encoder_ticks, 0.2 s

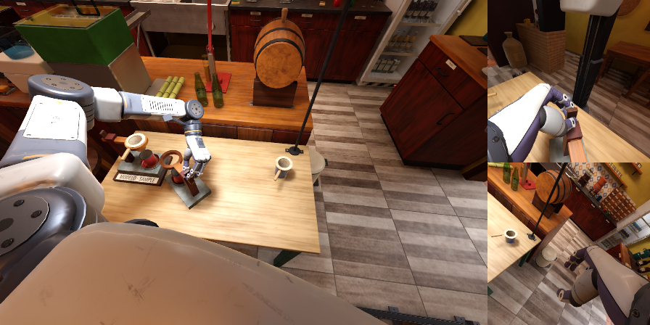R joints 79 70 -50 105 88 -83 8, 530 -340 1309, 0 0 -100, 91 43 0, 46, tips 15 16 124, 24 77 125, 7 77 125, -10 40 66, -22 40 59. L joints 80 58 -114 82 132 -92 -79, 349 343 1007, -63 18 -76, 29 96 -1, 4, tips 15 -35 124, 24 -54 126, 6 -54 125, -10 -43 56, -22 -42 51. Torso joints 858. Base. Camera 117 29 1559, 53 23 -82, 40 -92 0
2947,2843,1476,3238,3053,1104,2140,46,15,16,124,24,77,125,7,77,125,-10,40,66,-22,40,59,2961,2709,752,2986,3546,1004,1146,4,15,-35,124,24,-54,126,6,-54,125,-10,-43,56,-22,-42,51,858,0,0,2048

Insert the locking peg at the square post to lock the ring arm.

2947,2843,1476,3237,3053,1105,2140,46,15,16,124,24,77,125,7,78,125,-10,41,65,-21,40,59,2960,2709,753,2993,3546,1009,1152,0,16,-48,120,22,-47,123,6,-48,122,-10,-43,56,-21,-42,51,858,0,0,2048
